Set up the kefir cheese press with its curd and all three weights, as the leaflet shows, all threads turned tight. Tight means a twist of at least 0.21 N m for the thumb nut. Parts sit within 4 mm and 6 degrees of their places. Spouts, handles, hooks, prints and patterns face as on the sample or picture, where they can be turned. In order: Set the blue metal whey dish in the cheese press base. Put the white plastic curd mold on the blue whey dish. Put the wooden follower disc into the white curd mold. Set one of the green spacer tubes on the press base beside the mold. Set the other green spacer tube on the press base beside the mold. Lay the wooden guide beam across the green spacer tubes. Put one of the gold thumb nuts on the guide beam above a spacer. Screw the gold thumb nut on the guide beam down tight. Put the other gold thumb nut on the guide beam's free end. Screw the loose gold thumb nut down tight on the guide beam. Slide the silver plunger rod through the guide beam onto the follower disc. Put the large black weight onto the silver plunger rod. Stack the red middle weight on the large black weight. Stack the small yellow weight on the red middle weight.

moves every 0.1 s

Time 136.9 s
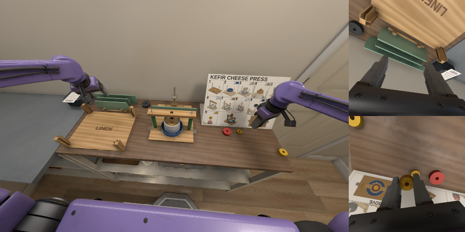C551 R598623338500600500407500462027e622549260 L399602368488591541404500472074e392523268

R446480506500478500500
R447479506500478500500
R446479506500478500500
R447479506500479501500e479486522
R446480506500479501500e478488522
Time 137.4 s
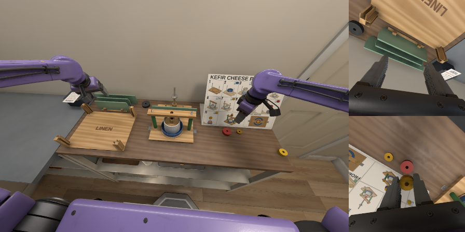C551 R574614341501600500426501433027e614541269 L399602368488591541404500472074e392523268

R447480506500479501500e477489522
R447480507500478500500e474489522
R447480507500478500500e472490522
R446480506500479500500e471491522
R446480506500479501500
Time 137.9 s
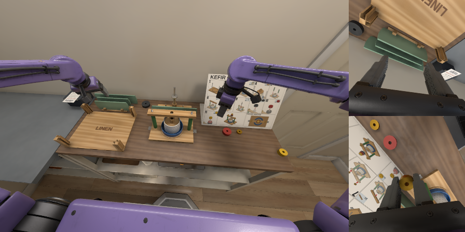C551 R550605344501600500452500412027e601536280 L399602368488591541404500472074e392523268

R446480506500479501500
R447482506500479501500
R449484506500480500500
R453487505501481500500e469501517
R461491504501484501500
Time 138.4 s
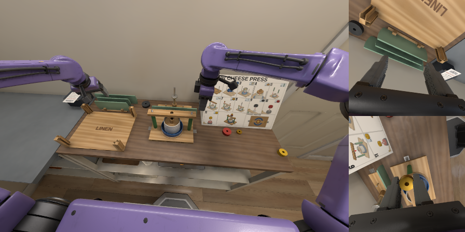C551 R526597346501600500483500402027e586533288 L399602368488591541404500472074e392523268

R473497503500489501500
R485502502500494501500
R494504501500497500500
R498504500
hold
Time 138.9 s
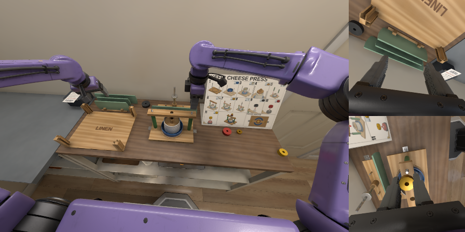C551 R518597347500600500494500400027e581534291 L399602368488591541404500472074e392523268

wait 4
R501500500
R501500499
hold
hold
R501499500
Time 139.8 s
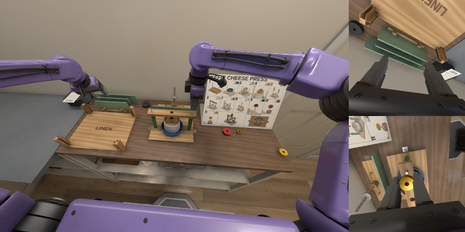C551 R519598347500600500494500400027e581534291 L399602368488591541404500472074e392523268

hold
hold
R500507500
R499514500
R499520500
R500519500
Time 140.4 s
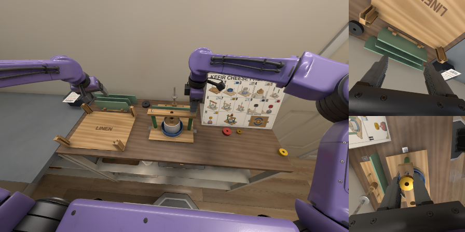C551 R518603347500600500493500400027e581535292 L399602368488591541404500472074e392523268

R500517500
R500514499
R500512499
R500511500
hold
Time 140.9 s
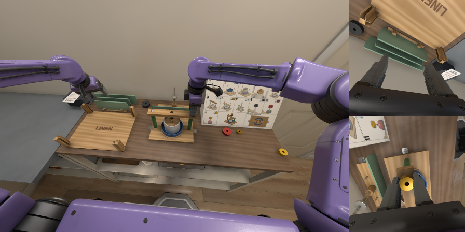C551 R518609347500600500494500400027e581538294 L399602369488591541404500472074e392523268

hold
R501500500
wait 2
R501500500500504500500e502502501
R501500500500510500500
R501500500500527500500
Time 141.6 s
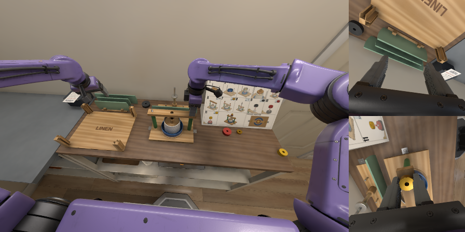C551 R518609347500600500489500401027e581538294 L399602369488591541404500472074e392523268

R501500500500543500500
R501500500500554500500e487482492
R501500500500558500500
R501500500500559500500
R501500500500559500500e483482490
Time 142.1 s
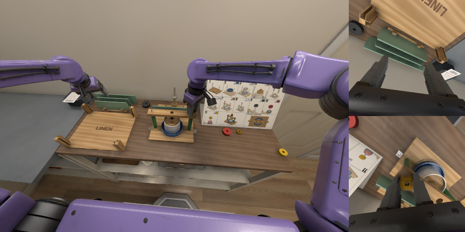C551 R518609347500600500422500437027e575530290 L399602369488591541404500472074e392523269

R501500500500558500500
R501500500500558500500
R501500500500558500500e479484490
R501500500500558500500
R501500500500558500500
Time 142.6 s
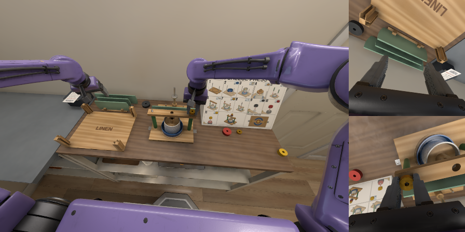C551 R518610347500600500403500523027e567523286 L399602369488591541404500472074e392523269

R501500500500558499500e476488489
R501500500500558499500
R501500500500558499500
R501500500500558499500
R501500500500555499500e475494490
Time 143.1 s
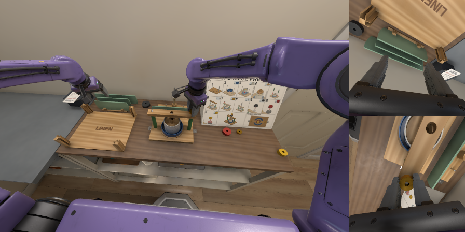C551 R518610347500600500459500591027e555518281 L399602369488591541404500472074e392523269

R501500500500538500500
R501500500500519500500
hold
hold
hold
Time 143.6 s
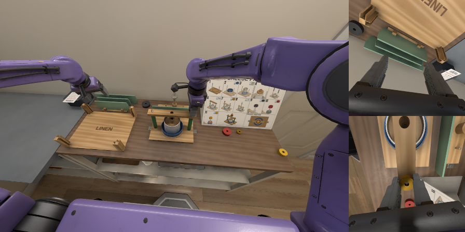C551 R518610347500600500492500600027e551518279 L399602369488591541404500472074e392523269

R501500500500496500511
R501500500500489500500
R500500500500471500500
R499500499500453500500
R500500500500441500500e527508511
